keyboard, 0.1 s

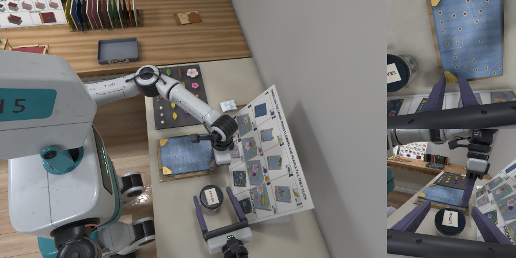R 90 802 201, -26 31 92, 96 0 28, 105. L 111 858 344, 1 100 0, -16 0 99, 31. Base. Camera 898, 3 87 49, 100 -3 0

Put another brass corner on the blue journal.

L> s1 x6
